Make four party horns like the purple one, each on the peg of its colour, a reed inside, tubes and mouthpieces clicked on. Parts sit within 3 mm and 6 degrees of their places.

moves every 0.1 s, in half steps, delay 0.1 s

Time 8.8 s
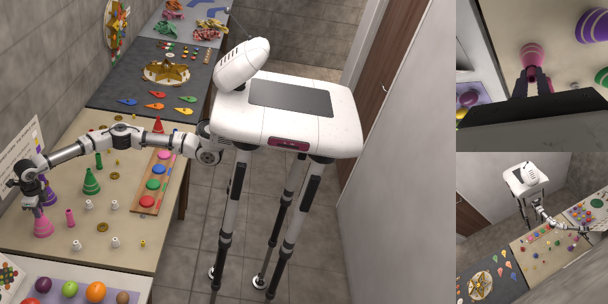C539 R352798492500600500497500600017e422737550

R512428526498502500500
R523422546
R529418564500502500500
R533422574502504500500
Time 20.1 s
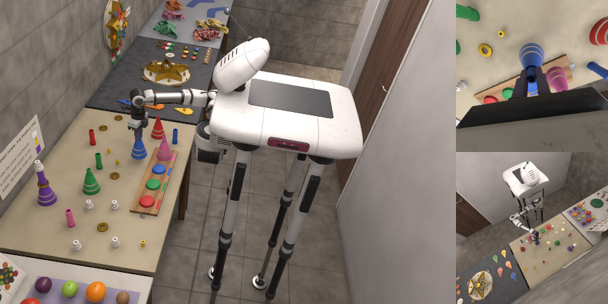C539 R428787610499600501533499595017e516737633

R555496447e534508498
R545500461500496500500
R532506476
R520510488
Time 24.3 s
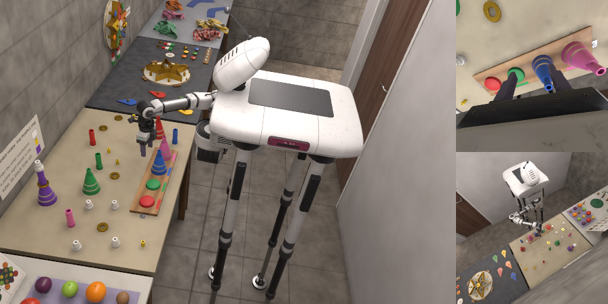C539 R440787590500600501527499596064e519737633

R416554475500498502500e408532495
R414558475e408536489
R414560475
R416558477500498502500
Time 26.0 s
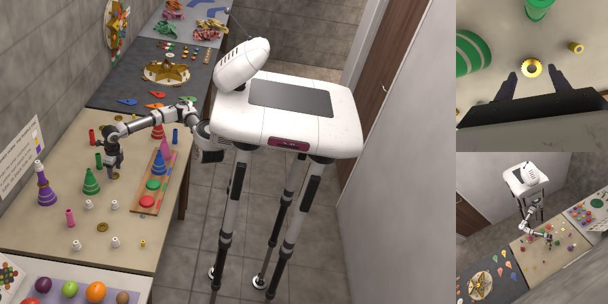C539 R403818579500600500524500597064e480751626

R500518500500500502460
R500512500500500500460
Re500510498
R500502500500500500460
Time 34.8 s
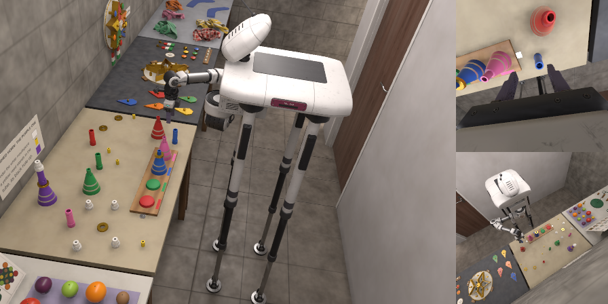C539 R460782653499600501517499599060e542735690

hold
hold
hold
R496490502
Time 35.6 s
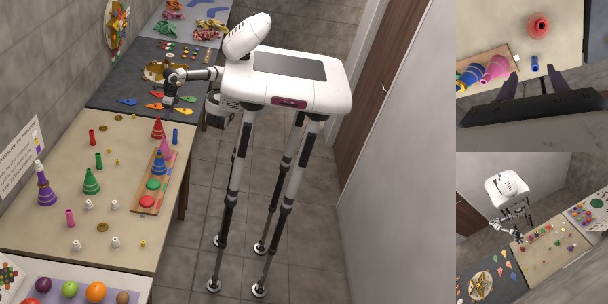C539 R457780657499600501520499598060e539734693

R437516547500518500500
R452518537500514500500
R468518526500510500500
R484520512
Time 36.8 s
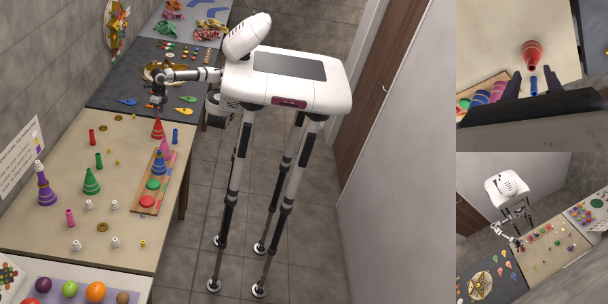C539 R443790668500600501534499594046e529737695

R500540500502500500461
R500530500
R500518500500500500500
R500508500
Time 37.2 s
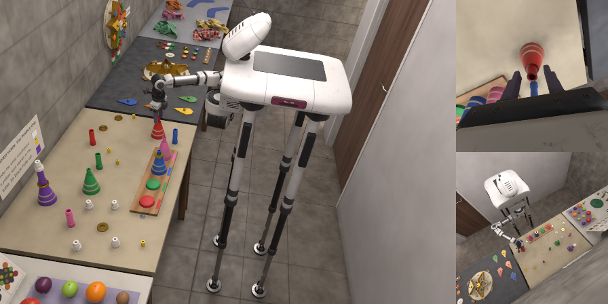C539 R442797668500600501533499594046e529741695

hold
R500500500
R500500500500500500491
R500500500500500500491
R500500500500500500491
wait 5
R500480500
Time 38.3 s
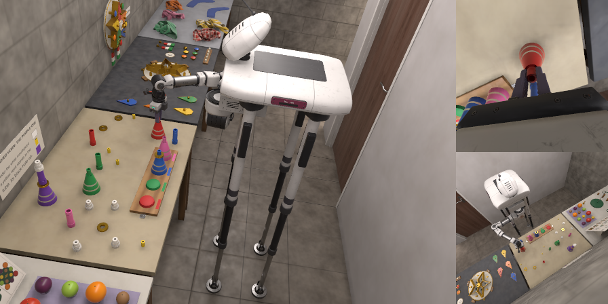C539 R442798668499600501533499594017e529741695

R498462494
R492464472
R483476446
R475486420500498500500
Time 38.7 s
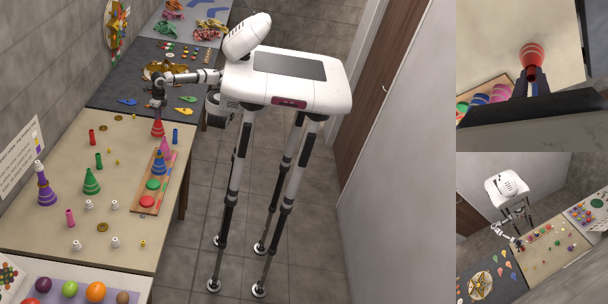C539 R442792666499600501534499594017e528738695

R469490402500496500500
R467492396e408496495
R467494394498498500500e408500493
R469494394498496500500e402500485
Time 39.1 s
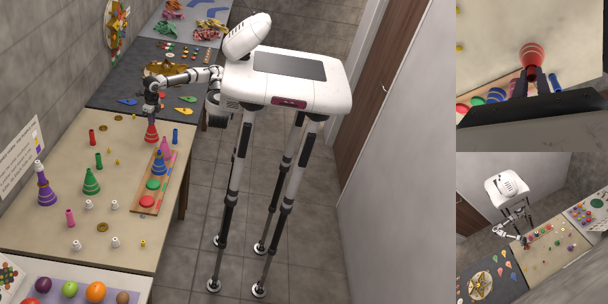C539 R435790646499600502532499595017e511736695

R469494396e398494477
R469498396500496500500
R469496394
R475494394498498502500
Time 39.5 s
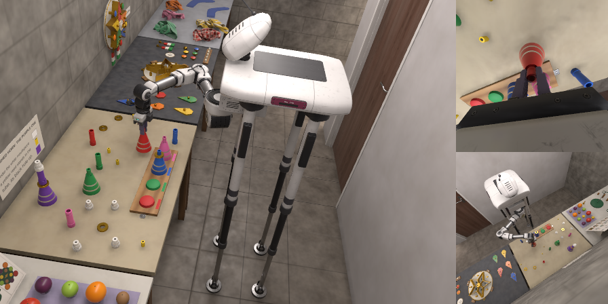C539 R428789623499600501530499596017e489735690

R481494392498496502500
R493496392
R503496392500498500500
R513496392500498500500
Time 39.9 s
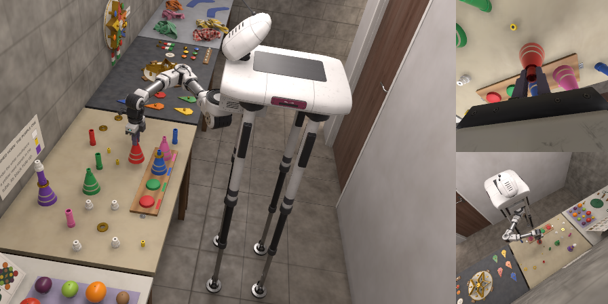C539 R424788600499600501527500596017e468733679

R517494390498496500500
R517496390498496500500
R517496392
R517496392500496500500
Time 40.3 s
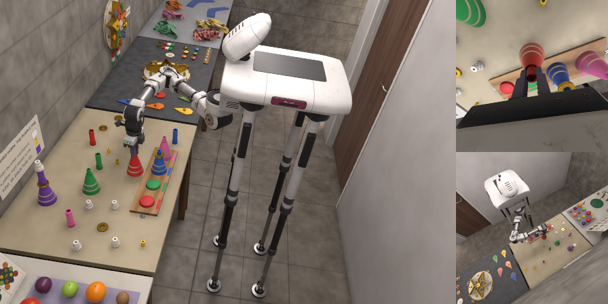C539 R428787576499600500525500597017e451730664

R519494392e439498403
R517494396
R517496404498498500500
R517500424
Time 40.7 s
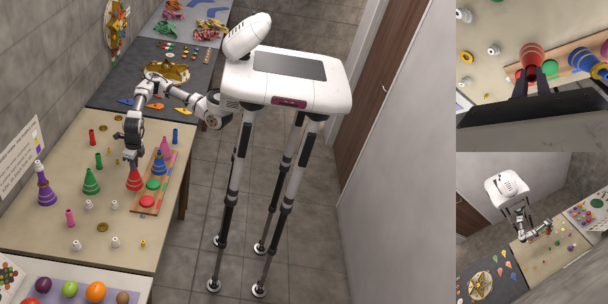C539 R431786553499600501524500597017e438729643

R515502446498498500500
R516506470
R518510486
R512508496
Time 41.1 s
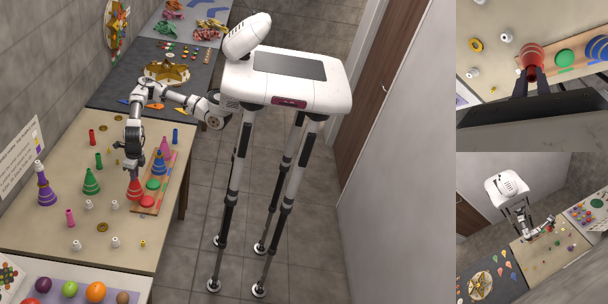C539 R435786540499600500522501597017e434729631

hold
hold
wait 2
R516502498
R532506494
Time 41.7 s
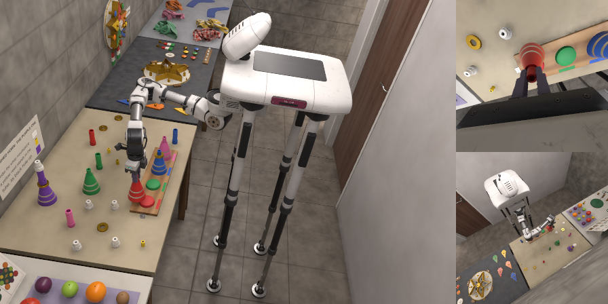C539 R436787540499600499522501597017e434729631

R542508493
R540506491
R534508492
R526512494
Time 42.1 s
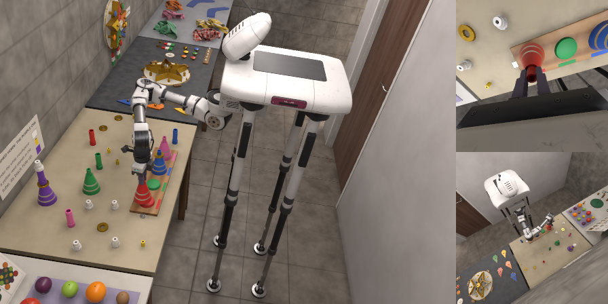C539 R443788539499600500522501597017e433729629

R516518498
R506522500
R500520500
R500516500
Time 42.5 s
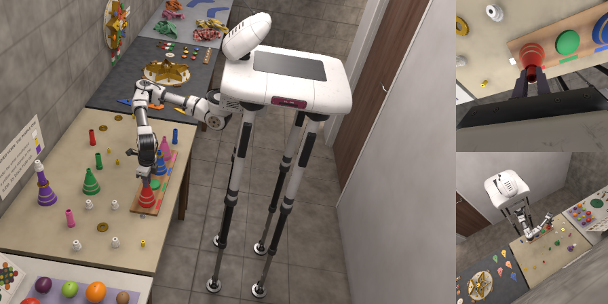C539 R448792538499600500522501597017e432731627

hold
R500502500
hold
hold
R500502500500500500528
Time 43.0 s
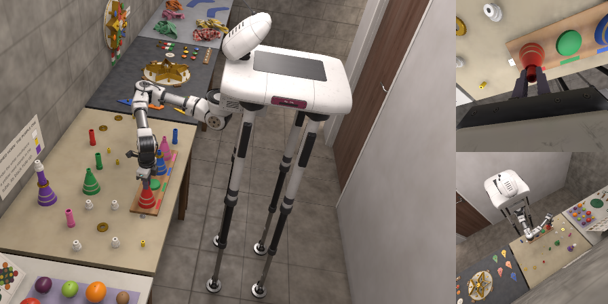C539 R448794538499600500522500597017e432732627

hold
hold
hold
hold
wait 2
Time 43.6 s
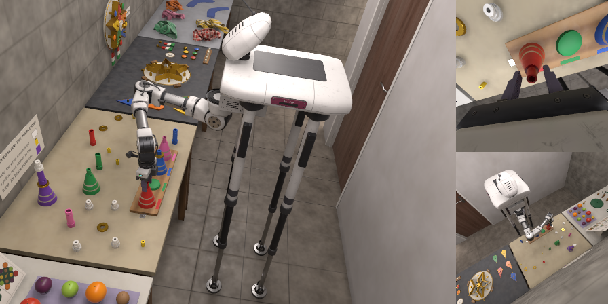C539 R448794538499600500522500597044e432732627

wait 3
R500474500500498500519
R498448498
R490442490500498500500
R478454480500494500500
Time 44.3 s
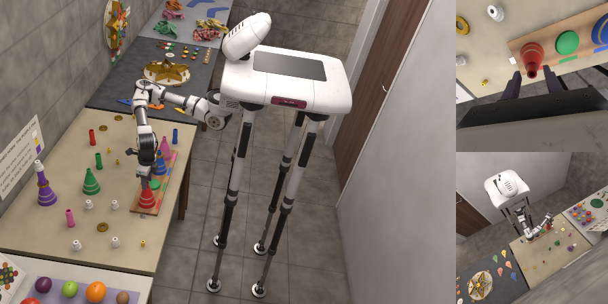C539 R448789537499600499521501598045e433729627

R460474463500488500500
R447494449500486500500
R441516443500484500500
R441530443500484500500
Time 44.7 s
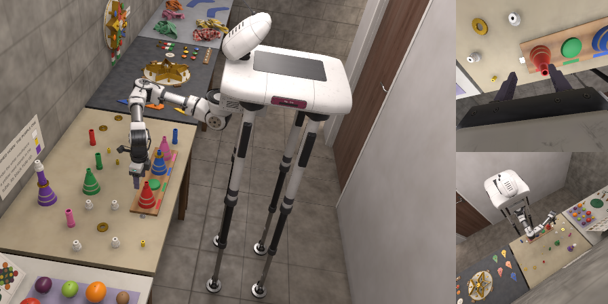C539 R440782530499600500514501599064e431726621

R437546441500482502500
R435558437500480502500
R433566437500480502500
R433570437498482502500
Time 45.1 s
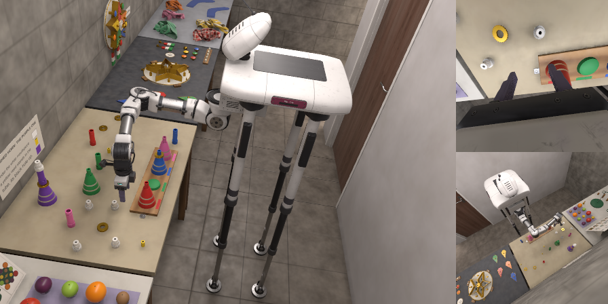C539 R427791518499600500501500600064e430732608

R435568439498482500500
R439566443498482500500
R451560453500486502500
R464552468500490502500
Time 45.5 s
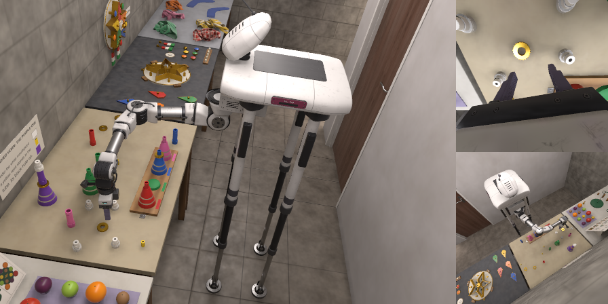C539 R413805505500600500488500599064e430740594

R480540482
R492532494
R500516498498500502500
R500506500
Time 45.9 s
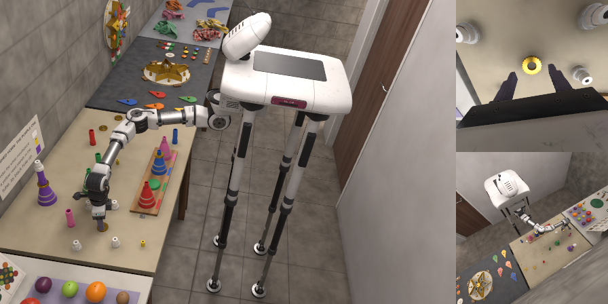C539 R408815501500600500483500599064e431745588

hold
hold
hold
R500512500
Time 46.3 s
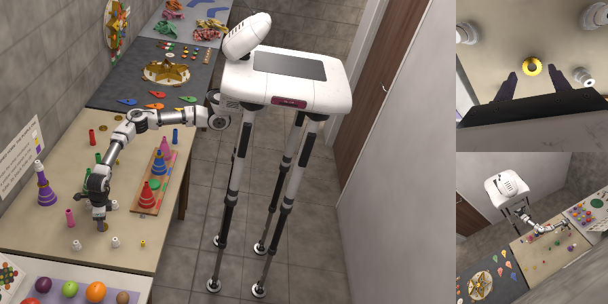C539 R408815501499600500483500599064e431745588

R500526500
R500530500
R500524500500500500460
R500516500500500500460
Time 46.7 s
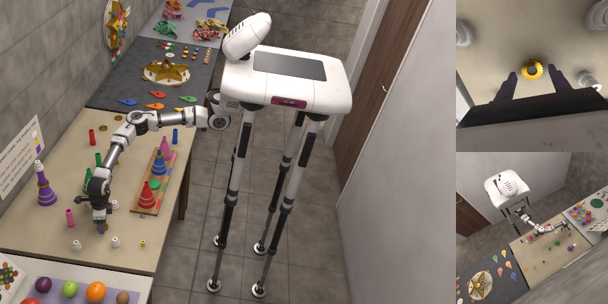C539 R408820501499600500483500599064e431747588

R500510500500500500460
R500506500
hold
R500500500500500500460
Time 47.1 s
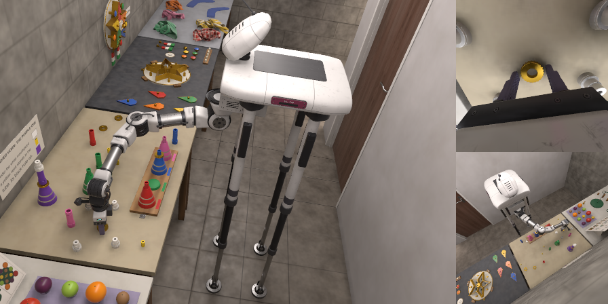C539 R408822501499600500483500599054e432748587

R500500500500500500460
hold
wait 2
R500478502
R504456506
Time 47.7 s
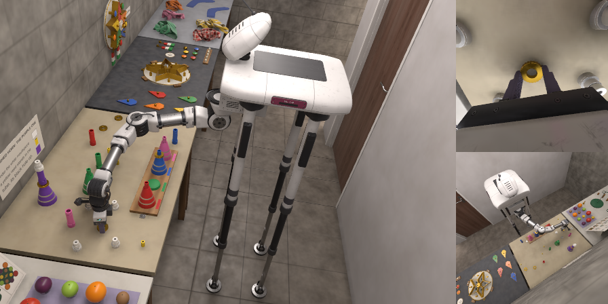C539 R408822501499600500483500599040e432749587

R520444524500504500500
R537442544500506500500e489476554
R547440559500506500500
R553436567502506498500
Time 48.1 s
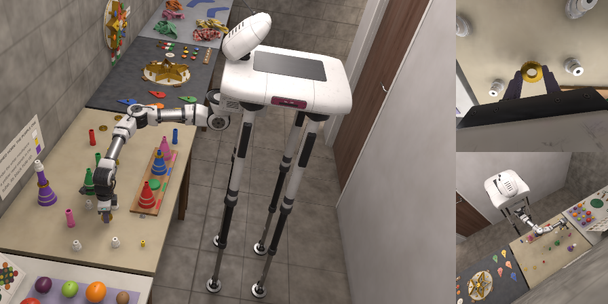C539 R413810507499600499486501599040e430743594

R555436569502508498500
R555436569500508498500
R557436571500508498500
R557438569502508498500
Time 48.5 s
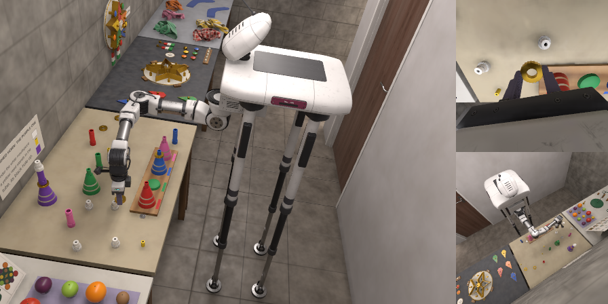C539 R424798519499600499491501600040e429736611

R553440565502508500500
R549446559502508500500
R539460547
R532476532500504498500
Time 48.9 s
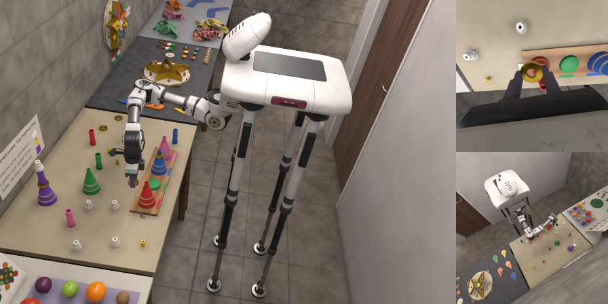C539 R436784534498600499497501600040e432728624

R526494516
R522506506
hold
R504502500
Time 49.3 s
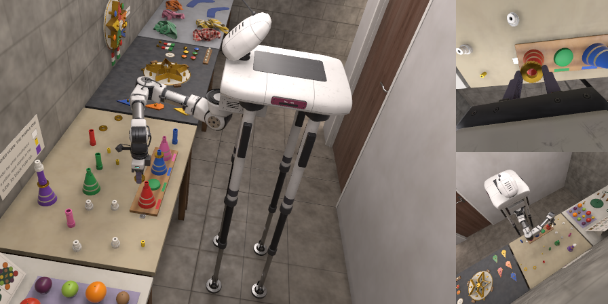C539 R441783538499600499498501600040e433727628

hold
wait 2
R514504500
R528508500
R532510500
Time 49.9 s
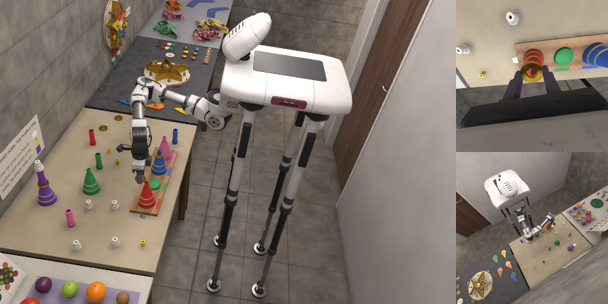C539 R442783538499600499498501600040e433727628

R526510500
R516512500
R506514500
R502514500
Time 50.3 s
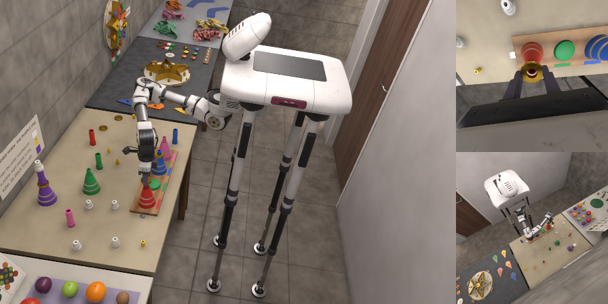C539 R448786538499600499498501600040e433728628

R500512500
hold
hold
R500500500
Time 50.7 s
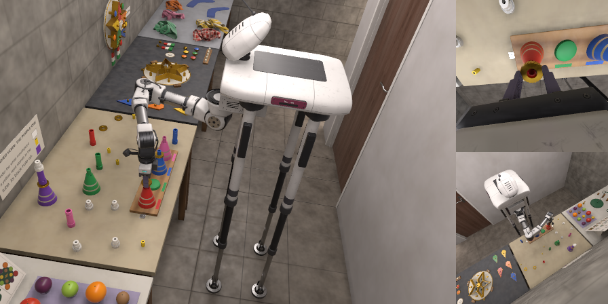C539 R448788538499600499498501600040e433729627

hold
R500502500
R500512500
R500522500
R500526500
R500524500500500500515
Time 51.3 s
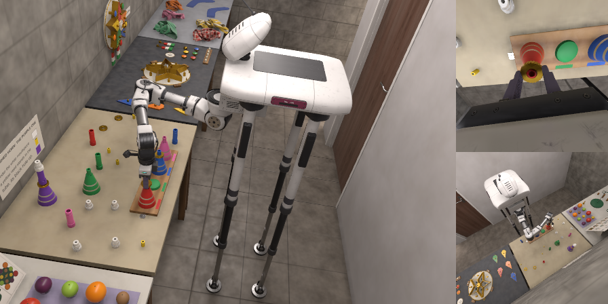C539 R448791538499600499498501600040e433730627

R500516500
R500510500500500500521
R500506500
hold
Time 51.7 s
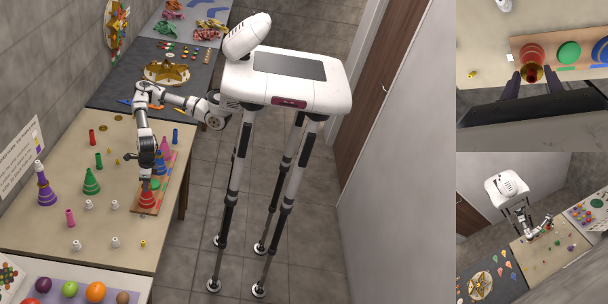C539 R448794538499600499498501600048e432732627

hold
hold
hold
R500476500e500498502
R500454500e502484500
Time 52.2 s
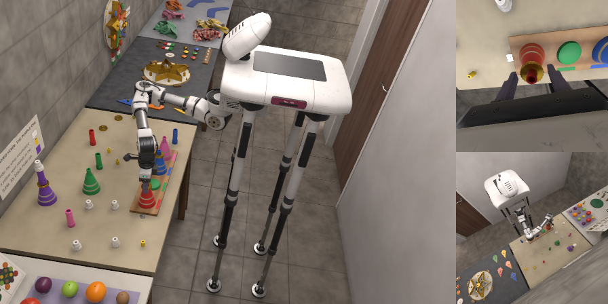C539 R448794538499600500498500600061e432732627

R494452502
R482462506500500500485
R454474511500498500500
R426486517
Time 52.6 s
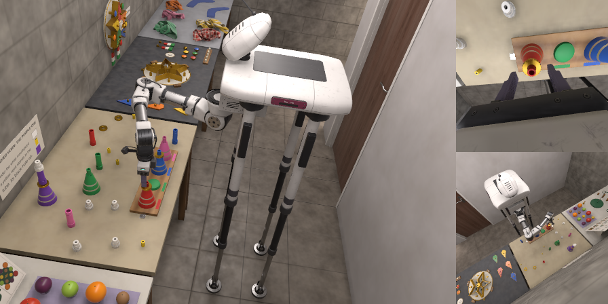C539 R445785538499600499498501600060e433728628

R408494523502496500500
R402498525
R398498525500496500500
R398498525
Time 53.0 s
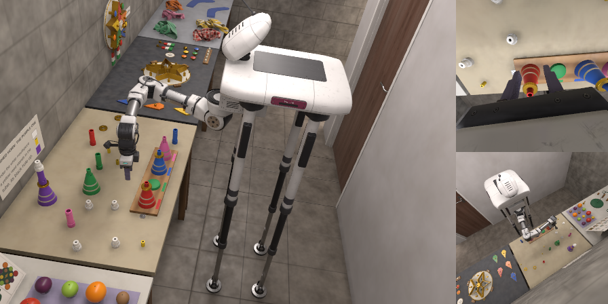C539 R428784543499600500496500600046e434728633

R400498525500498500500
R400498525500498502500
R400500525500496502500
R400500525
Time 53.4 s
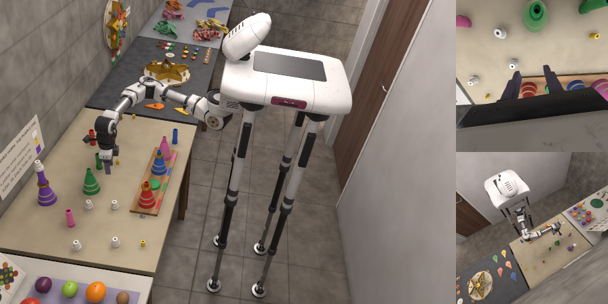C539 R404783549499600500493500600046e435729635

R408500523500496502500
R422500519
R442504513
R460508509
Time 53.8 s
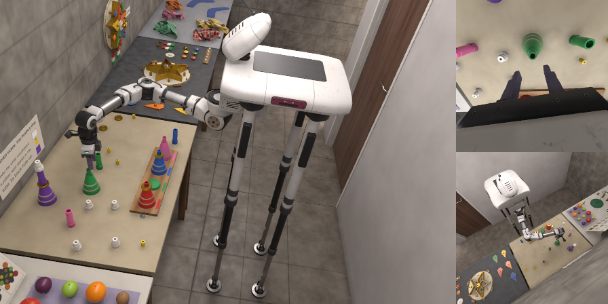C539 R385783554499600500491500600046e434730632

R480516504
R494518500
R500514498500498500500
hold
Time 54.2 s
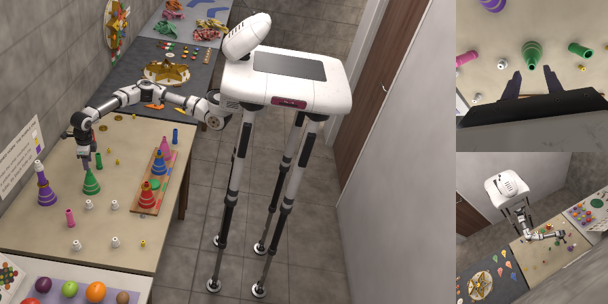C539 R382786555499600500491500600046e433731630

hold
hold
R500520500
R500540500
R500546500
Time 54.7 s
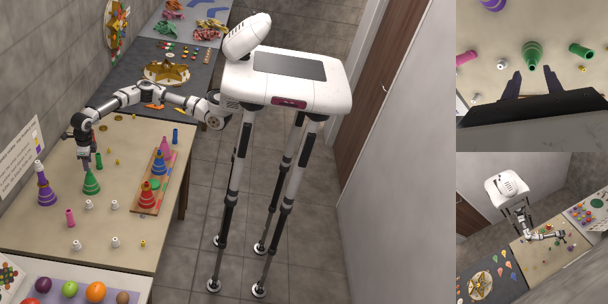C539 R382788555499600500490500600046e433733630

R500540500500500500462
R502530502
R502520500
hold
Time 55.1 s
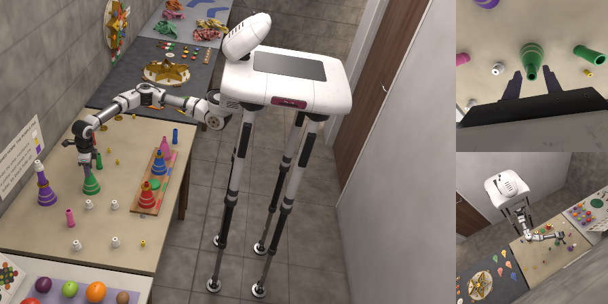C539 R382796555499600500490500600043e433737630

hold
R500502500500500500491
R500502500500500500491
R500502500500500500491
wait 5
R500482500
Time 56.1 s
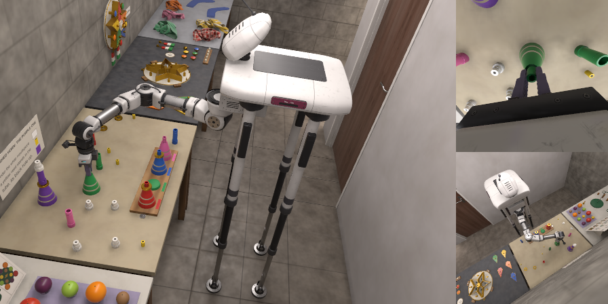C539 R382798555499600500490500600017e433737630

R504466500
R524464504500502500500
R548474511e512494534
R574482517500504500500
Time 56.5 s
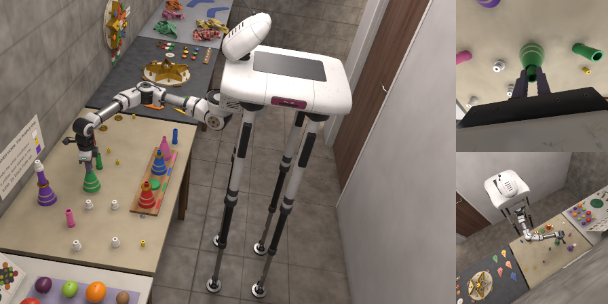C539 R383793555499600500491500600017e433734632

R594488519500506498500
R602488519500506498500
R602488519500504498500
R602488519500504498500
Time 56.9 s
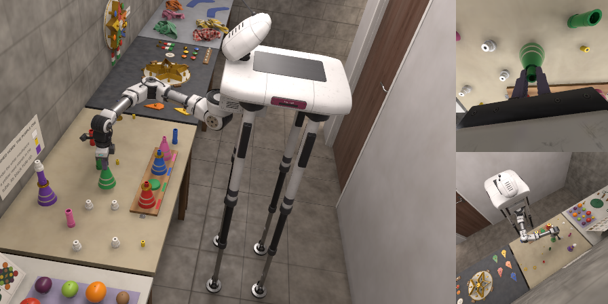C539 R402789559499600500494500600017e438733643

R602488519500506498500
R602488519500506498500
R596490519500506498500
R582494515
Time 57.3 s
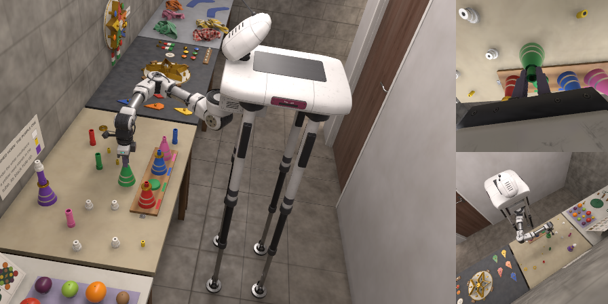C539 R423787563499600500498500600017e443731652

R564498511
R544504505500502498500
R528510502e500512500
hold
